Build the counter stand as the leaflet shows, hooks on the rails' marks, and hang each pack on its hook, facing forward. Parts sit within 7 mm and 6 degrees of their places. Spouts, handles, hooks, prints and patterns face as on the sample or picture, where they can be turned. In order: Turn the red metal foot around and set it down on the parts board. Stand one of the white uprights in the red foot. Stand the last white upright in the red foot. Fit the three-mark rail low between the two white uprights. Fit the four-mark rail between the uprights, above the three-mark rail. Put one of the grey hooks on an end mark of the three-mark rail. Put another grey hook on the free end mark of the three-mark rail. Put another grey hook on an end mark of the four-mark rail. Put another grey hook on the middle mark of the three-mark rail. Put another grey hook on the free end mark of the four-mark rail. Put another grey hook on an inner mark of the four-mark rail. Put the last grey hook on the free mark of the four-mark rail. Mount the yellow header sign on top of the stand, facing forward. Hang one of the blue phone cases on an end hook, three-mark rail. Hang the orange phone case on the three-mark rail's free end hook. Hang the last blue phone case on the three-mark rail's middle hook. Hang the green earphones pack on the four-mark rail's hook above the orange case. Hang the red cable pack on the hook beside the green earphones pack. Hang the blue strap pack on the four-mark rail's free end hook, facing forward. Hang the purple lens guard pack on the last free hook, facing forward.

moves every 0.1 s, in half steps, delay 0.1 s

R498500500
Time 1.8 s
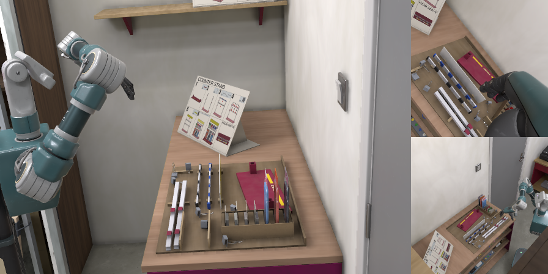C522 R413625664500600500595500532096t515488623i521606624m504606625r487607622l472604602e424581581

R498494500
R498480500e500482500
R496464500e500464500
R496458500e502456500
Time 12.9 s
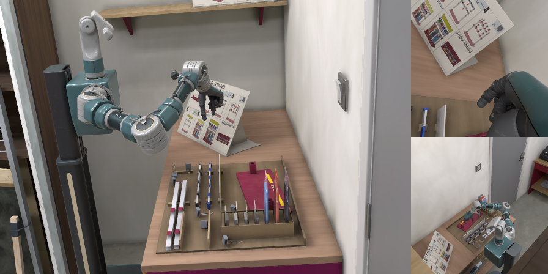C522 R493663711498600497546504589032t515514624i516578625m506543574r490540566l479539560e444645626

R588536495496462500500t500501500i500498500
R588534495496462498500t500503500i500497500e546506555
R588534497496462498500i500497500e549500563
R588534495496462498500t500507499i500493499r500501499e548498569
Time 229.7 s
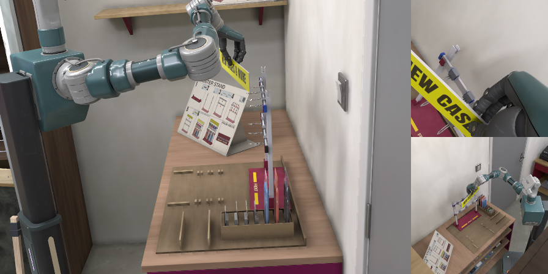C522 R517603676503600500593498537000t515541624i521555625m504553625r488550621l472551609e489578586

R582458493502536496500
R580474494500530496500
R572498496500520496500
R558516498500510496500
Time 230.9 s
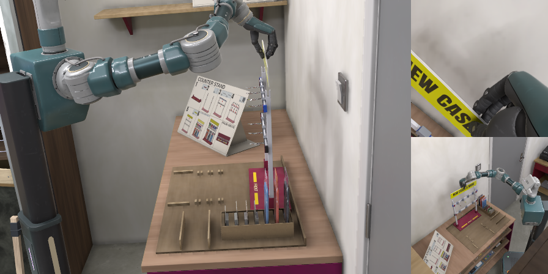C522 R543600674505600500599495511000t515541624i521555625m504553625r488550621l472551609e490575595

R495506509495498509500
R495508509493498507500
R496512504
R496512502
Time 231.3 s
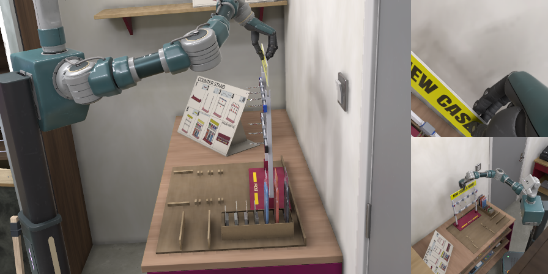C522 R542602676500600496599500512000t515541624i521555625m505554625r487550621l472551609e490575599

hold
R496500498
hold
hold
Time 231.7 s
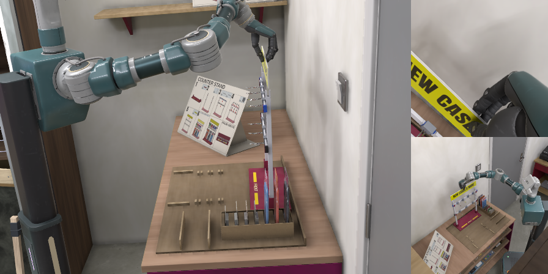C522 R543604676500600495599500512000t515541624i521555625m505554625r487550621l472551609e490576599

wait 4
Rt499514495i499486494r501497499
R496496502
hold
hold
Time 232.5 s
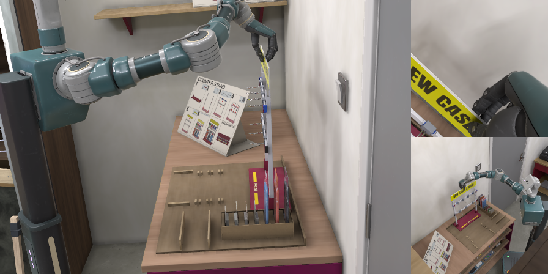C522 R543603676500600495599500512000t515540624i522555625m505553625r487551621l472551609e490576599

R496508498500502502500
R496518498
R496524498500502502500
R496524500
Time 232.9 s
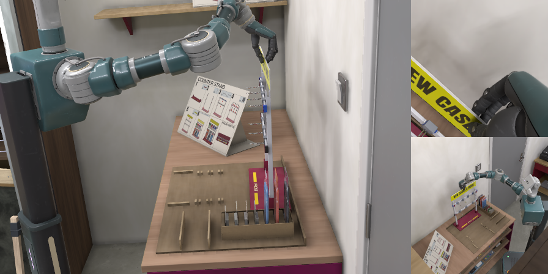C522 R543605676499600496599501511000t515540624i522555625m505553625r487551622l472551609e490577599

R496526500t500516494m500498499r501496498
R496532500
R500534500
Ri498490496r500500501
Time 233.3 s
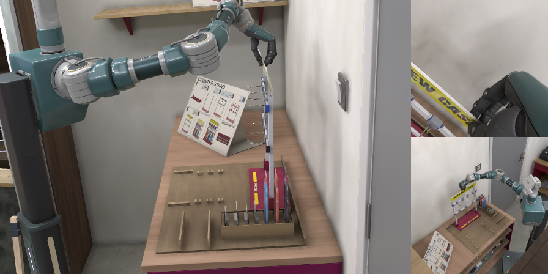C522 R542607676500600496599501511000t515538624i522553624m505552624r488548620l472551609e490578599

Rt502522492i499493498m500498499
R504524500498500502500
hold
R502516500
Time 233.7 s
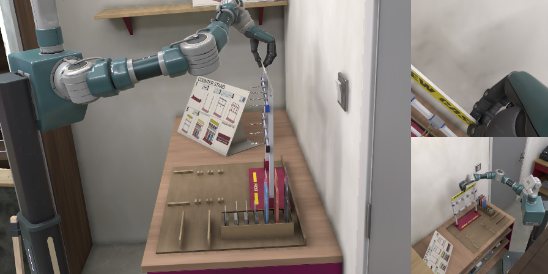C522 R542608676500600497599500511000t515537625i521552624m505551624r488549621l472551609e490579599

R502508500e498494496
R502498500
R498490500
R494482501t502520492i499491496r500497499
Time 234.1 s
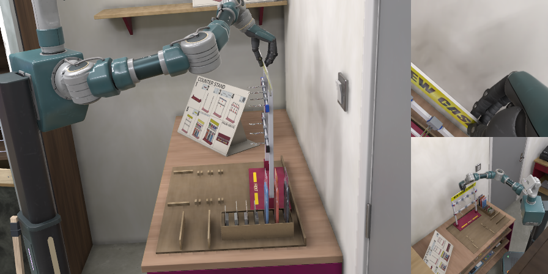C522 R543607676499600497599501510000t515539625i521553625m505552624r488549622l472551609e490577599

R492472499
R492468499
R494474499
R496484500
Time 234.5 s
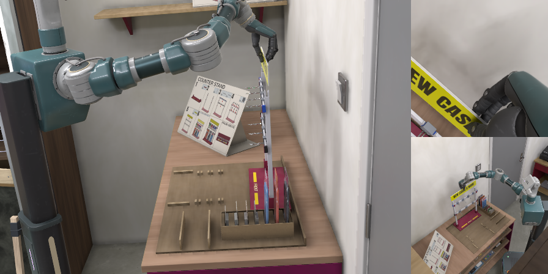C522 R542603676499600496599502510000t515540624i521554625m505553624r487549622l472551609e490575599

Rt501518493i499489496m500496498r501498499
hold
hold
R498498498504502504500
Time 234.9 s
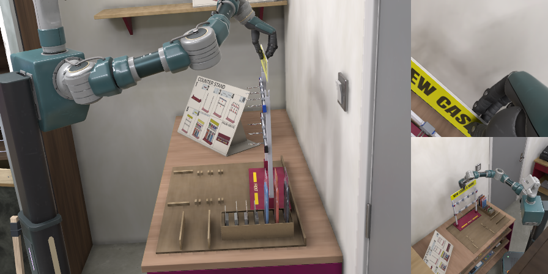C522 R543601676499600496599502510000t515540624i522554625m504553624r488550622l472551609e490574600

R498498496507504507500
R500506496r500497498
R498512498502502504500
hold
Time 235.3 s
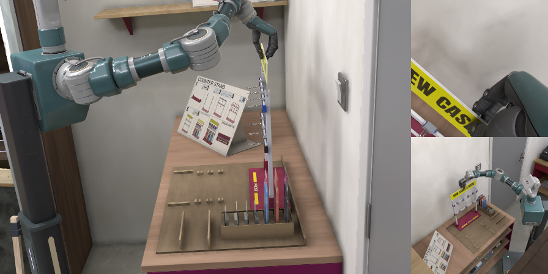C522 R543601675495600499599505509000t515540624i522554625m504553624r488550622l472551609e490575599

R496502500
hold
hold
R494504499502500496500
R492508499503498492500
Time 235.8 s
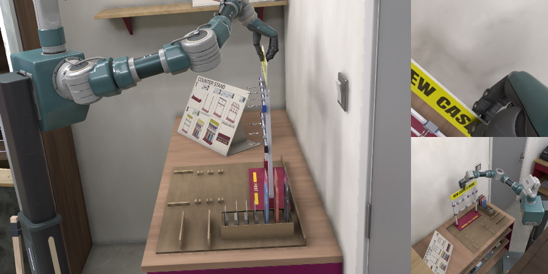C522 R543603675494600500599506508000t515540624i522554625m504552624r487549621l472551609e490576599

R490514499503498490500
R492516499503500492500
R494520501
R496522500
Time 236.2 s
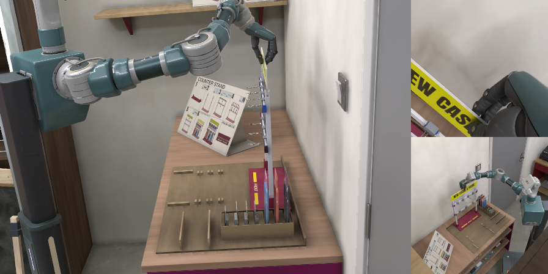C522 R542605675500600502600499509000t515540624i522554625m504552624r487549621l472551609e490578595

R496522500i498488495r501497499
R496518500
R496510500
hold
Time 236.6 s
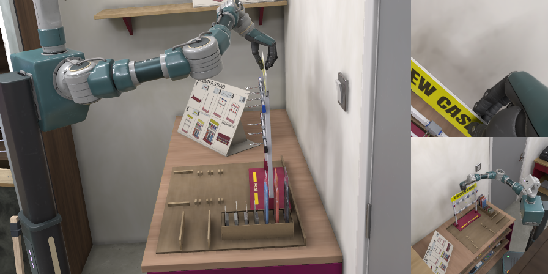C522 R542610675501600502600499509000t515540624i520554625m504552624r488549621l472551609e490580594

hold
hold
Rt500509497i500494498m500498499r500499499
Rt501500500i500499500m500499500r500499500
Rt500499500i500501500m500501500r500501500l500501500
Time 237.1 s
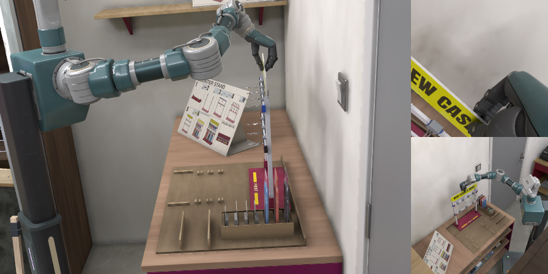C522 R542611675501600502600499509000t515539624i520554625m504552624r488549621l472551609e491580594

Rt500499500i500502500m500502500r500502500l500502500
Rt500499500i500503500m500503500r500503500l500503500
Rt500498500i500503500m500503500r500503500l500504500
Rt500492500i500508500m500509501r500513501l500510500
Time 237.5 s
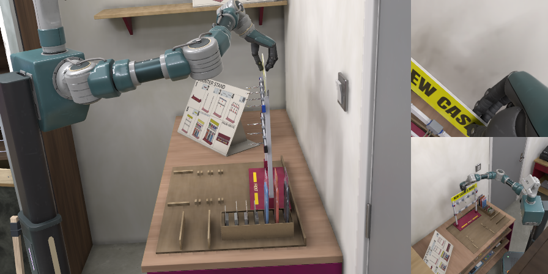C522 R542611675501600502600499509004t515537625i520556625m504554625r488551621l472553609e491580594

Rt500492500i501508500m500509501r500512500l500513500
Rm500508500r500510500
Rr500505500l501506500
hold
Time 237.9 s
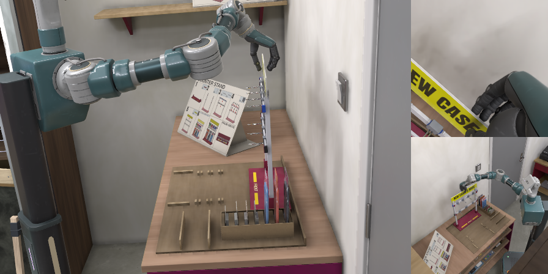C522 R542611675501600502600499509020t515529625i520565625m504564625r488563622l472566609e491580594

Rr500501500l500501500
R494488501
R494472501
R484456500e496476502
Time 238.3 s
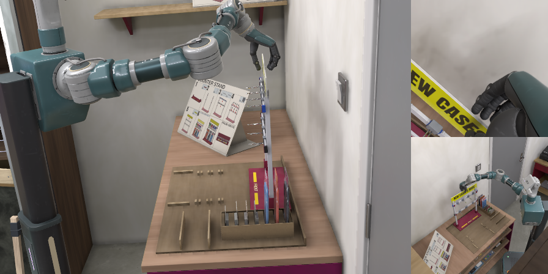C522 R542609675501600502600499509022t515528625i521565625m504565625r488566622l472568609e490580595

R466448500
R452456501
R448472502
R462488502
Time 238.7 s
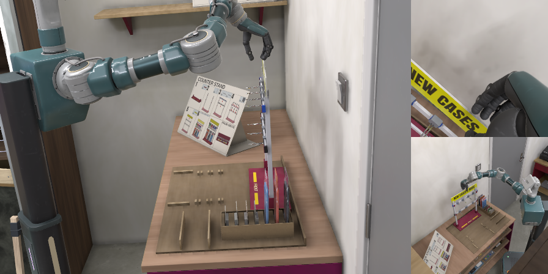C522 R535600675501600502600499509022t515528625i521565625m504565625r488566622l472568609e490575594

R480496500
hold
hold
hold
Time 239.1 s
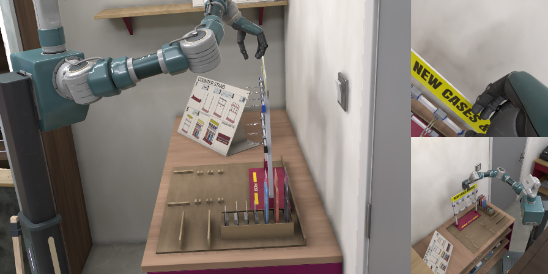C522 R532600675501600502600499509022t515528625i521565625m504565625r488566622l472568609e490575594

Rt500499500i500502501m500499500
Rt500490501i500512502m500493496r500495497l501499499
Rt499476502i497525502m501482478r501482485l504487494
Rt500468500i495531499m502480462r502474465l506475480
Rt500470497i495528496m501487462r503480456l506474463
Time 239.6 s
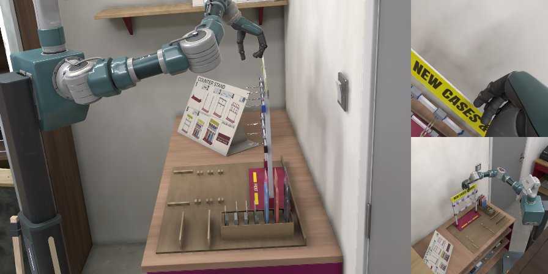C522 R532600675501600502600499509041t514512627i519584628m505551610r488552612l475559606e490575594

Rt501481496m501496475r501493466l502485460
Rr500501480l501497473
Rm500500494r500501494l501500491
Rr500500498l501499497
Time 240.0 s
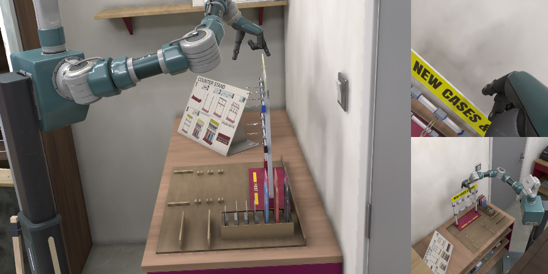C522 R532600675501600502600499509071t515488623i515604624m506543578r490540569l479539563e490575594

R491504495t500505501i500494501r500501497l500500497
R482514484502502498500t500511501i500489501m500500499r500501497
R468528467502504496500t500512501i500488501
R456544448503504494500t500513500
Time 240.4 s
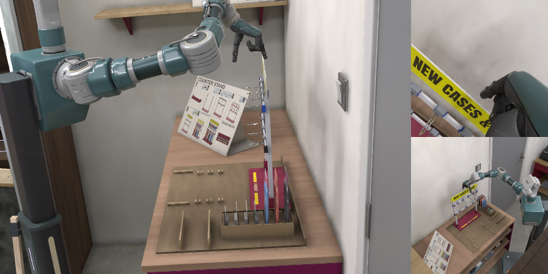C522 R530602673502600503600498508058t515496624i515595626m506543575r490540566l479539560e490576592

R447556437505504491500t500512500i500492499
R446562429505506491500t500513500i500490499e483530411
R448566427505506491500t500513500i500490500
R454568426505506491500t500511500i500488500
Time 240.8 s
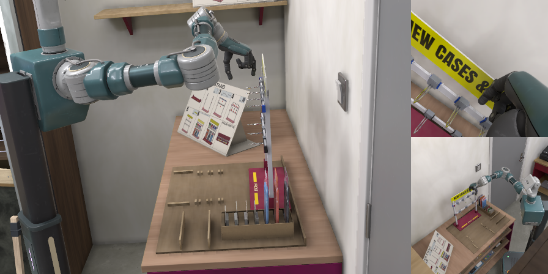C522 R520614660508599506600492504037t515511624i515583625m506543575r490540566l479539559e488582576

R460570426505506491500t500510500i500488500
R470572423505508491500t500509500i500488500
R477572420505508491500t500509500i500488500
R485574419505506491500t500509500i500490500
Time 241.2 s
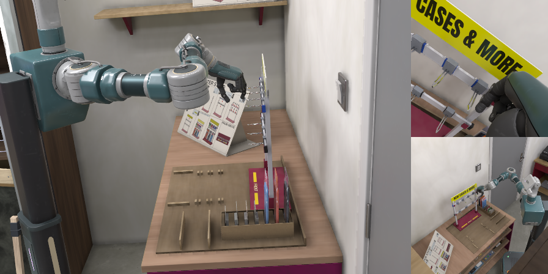C522 R514629644515598510599485499018t515523624i516569626m506543574r490540566l479539559e481589558

R493574418505506491500t500508500i500494500
R501572419505506489500t500504500i500497500
R512570420505508489500t500499500
R520572421505508489500t500504499i501494499m500500499r500500499
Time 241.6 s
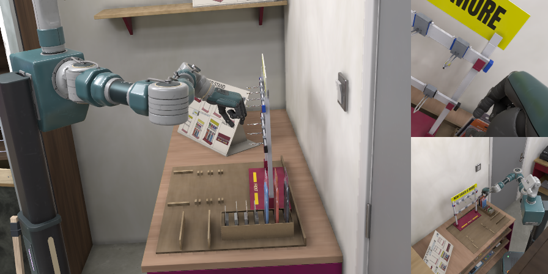C522 R514644627522597513597478494006t515531625i516561626m506543574r490540566l479539559e469594542

R528570421503506490500t500502500i500499500m500501500r500499500
R534568422503506490500i500501500r500500501
R538564426505506491500i499503500r500500501
R539562430505506491500
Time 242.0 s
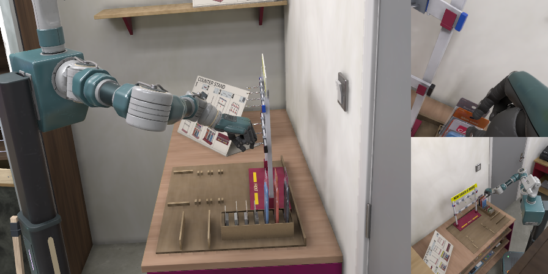C522 R521659610529594515595472489004t515533624i516560625m506544574r490540566l479539559e459593532

R536552440503506492500
R526538457501504494500m500499500
R515522474502502496500
hold
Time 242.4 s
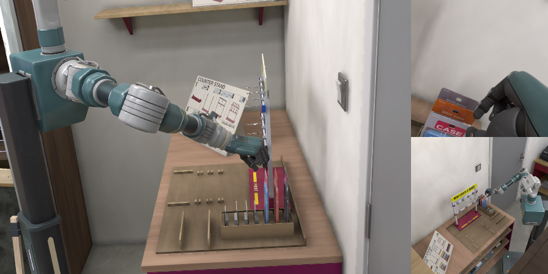C522 R528669599534593516594468485004t515533625i516560625m506544575r490540567l479539559e456593530

hold
hold
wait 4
R506506503500502502500
R515516504500502504500
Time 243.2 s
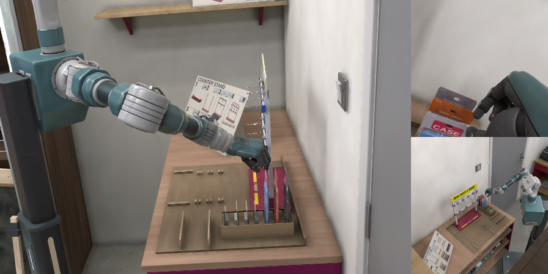C522 R529669598535592516593468485004t515533625i516560625m506543575r490540567l479539559e456593530

R517526506500502504500
R513530507500500504500
R505530508500500502500
R497526506
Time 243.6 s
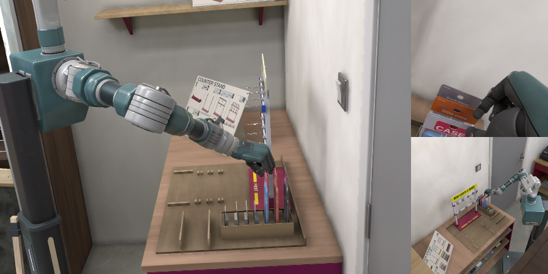C522 R532674599532593516594470484004t515533625i516560625m506543575r490540567l479539559e460594533

R494514505
hold
hold
Rt499503500i500498500
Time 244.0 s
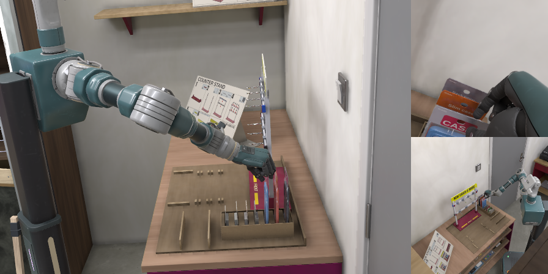C522 R532678600532593516594471484004t515533625i516560625m506543575r490540567l479539559e462595535

Rt500506500i501496500
hold
Rt500505500i500496500
Rt500505500i500496501
Rt500505500i500496500
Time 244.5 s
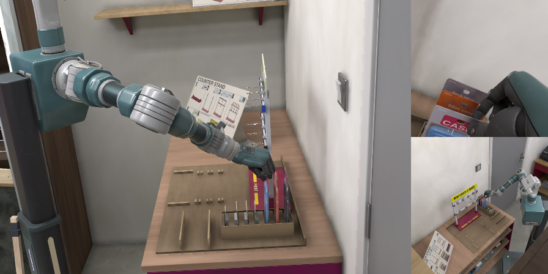C522 R532678600532593516594471484000t515539625i516556625m506543574r490540567l479539559e462595535

Rt500502499i501496499
Rt500506498i501494498m500500499r500500499
Rt501510496i502491496m500500497r500500497l500501498
Rt501512495i502489495l501500497
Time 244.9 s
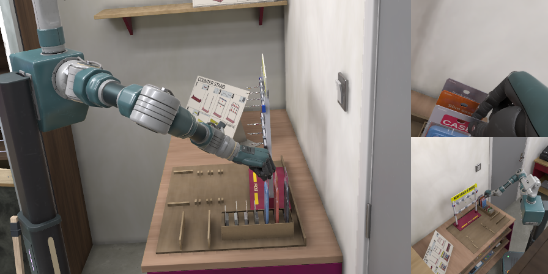C522 R532678600532593516594471484000t515541625i516554626m506543574r490540566l479539559e462595534

Rm500500497r500500497l501501497
R498496500t501511496i502488496m500500497r500500497l501501498
R498480500500502504500m500500497r500500497l501500498
R498458500501502508500m500500497r500500497l500500498
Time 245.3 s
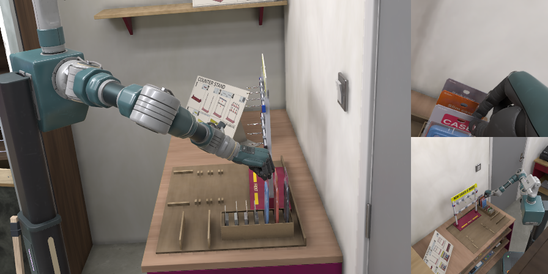C522 R532677600531594516594471484000t515542624i517554626m506543570r490540562l479540556e462595534

R498432502501504510500
R495418509501506512500m500500497r500500497l500500498
R480418536501504510500
R467428566500502504500i501489496m500500497r500501498l500501498
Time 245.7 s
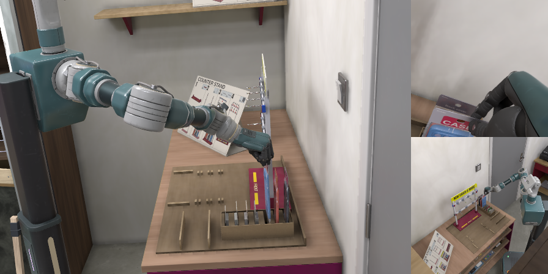C522 R532664601525596516596478480000t515542624i517553626m506543566r490540559l479540553e458593532

R457444589500502500500
R452462598500502498500t502512496m500501498r500501499
R450488600500502496500
R450510600500502496500i501490496m500501499r499501499l500501499e573512577
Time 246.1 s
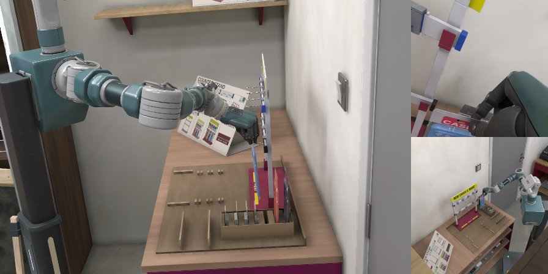C522 R523653620525596516595478479000t515542624i517553626m506544564r491541557l479541552e465595537

R452536596500502496500e572514589
R459548591500502496500e566518594
R472562579500502498500r500501499e552532589
R493558567e536534577
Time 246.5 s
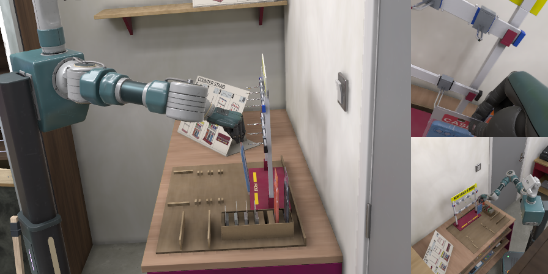C522 R514661639528595515594476477000t515542624i516553625m506545563r490541557l478542551e479598556

R516538540e519520544
R532516515e505506513
R524500499e500496498
hold
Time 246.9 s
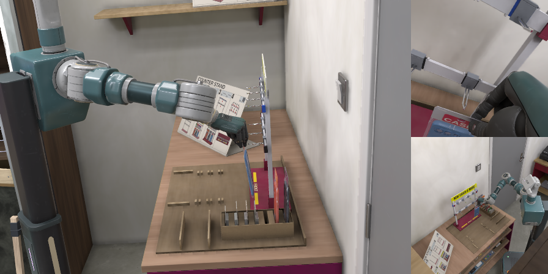C522 R519668646528595515594476477000t515542624i516553625m506545563r490542556l478542551e484603567

hold
R496496502500500498500
hold
hold
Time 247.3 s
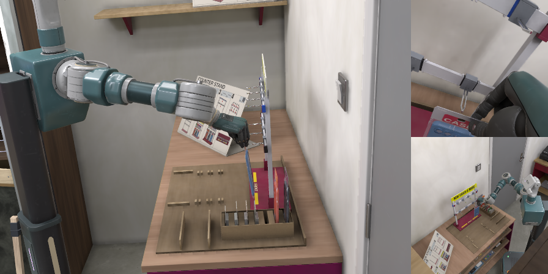C522 R519668646529595515594475477000t515542624i516553625m506545563r490542556l478542551e484602566

R502498500502498502500
R508498499504494502500
R514496499504494502500
R518496498504494502500
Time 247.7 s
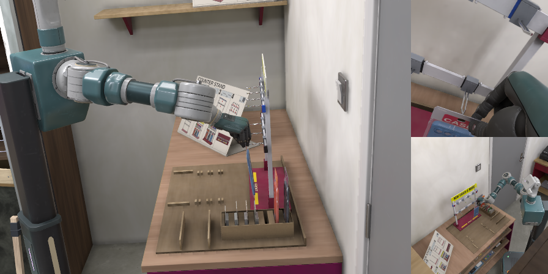C522 R520668646527595517595476479000t515542624i516553625m506545563r490542556l478542551e484602565

R522496500
R524498497
R524498499
R524498499
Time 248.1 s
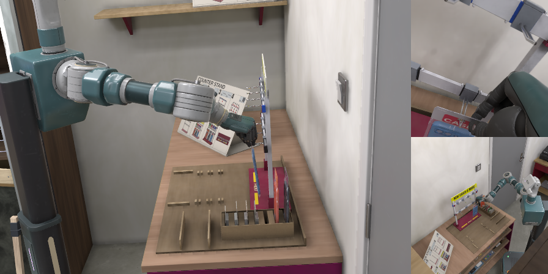C522 R526668646526595519595477480000t515542624i516553625m506545563r490542556l478542551e483601563

R520500500
R514502499
R506500499
hold
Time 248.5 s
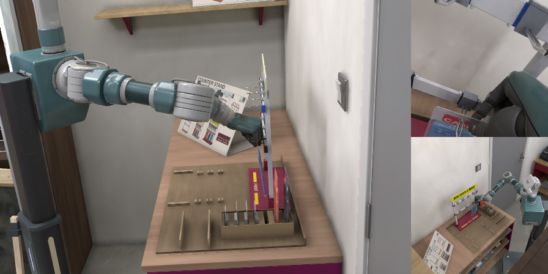C522 R530668645526595519595478481000t515542624i516553625m506545563r490542556l478542551e483601563

hold
hold
Rt502506498i501495498
Rt501500500i500499500
Rt500499500i500501500
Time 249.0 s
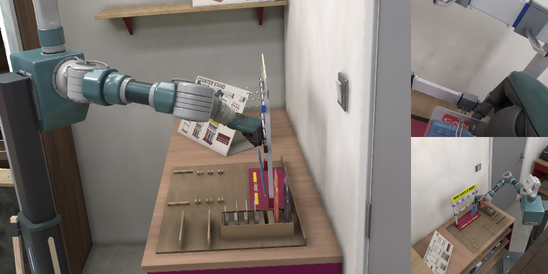C522 R530668645526595519595477480000t515542624i516554626m506545563r490542556l478542551e483601563

Rt500498500i500501500
Rt500498500i500502500
Rt500498500i500503500
Rt500498500
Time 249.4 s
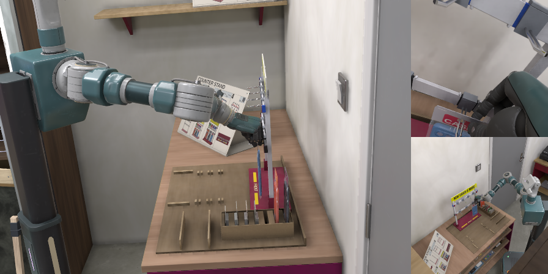C522 R530668645526595519595477480000t515539624i516556626m506545563r490542556l478542551e483601563

Rt500498500m500500502r500500503l500499503
Rt500498500m500497504r500499504
Rm500499507r500498507l501498506
R496492500m500500504l500499503
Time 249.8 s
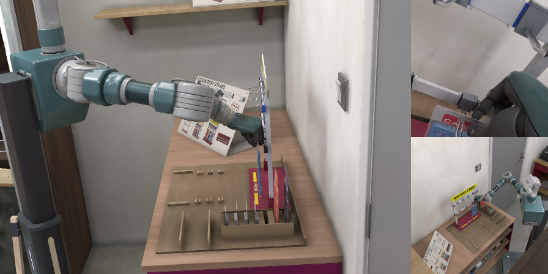C522 R530668645526595519595477480000t515537624i516558626m506543566r490541559l478541554e483601563

R496480500m500500503r500499504l500500503
R492468501t500496500i499503500m500500502r500500502l500500502
R486466501m500501503r500500502
R467474495t500497500m500500502r500500502
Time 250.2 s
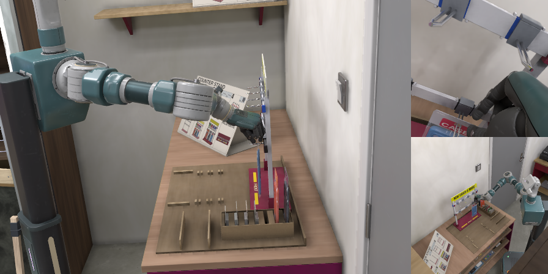C522 R529664645526595519595477480002t515535625i516559626m506543571r490540564l478540558e483600563

R444486486498500498500m500500502l501500501
R450498463m500500502
R485510431498498496500
R520516407498498496500l500499501
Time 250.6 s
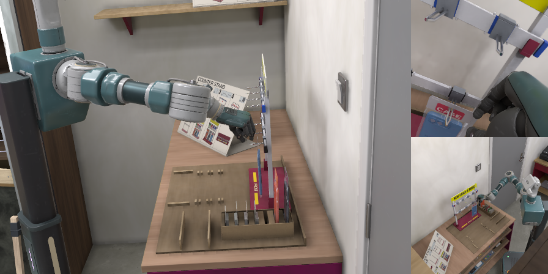C522 R521662640527594518595476481005t515533624i515561626m506544574r490540566l479540559e481600558

R533516398498498496500
R534514400498498496500
R532514402498498496500
R532514404497498494500
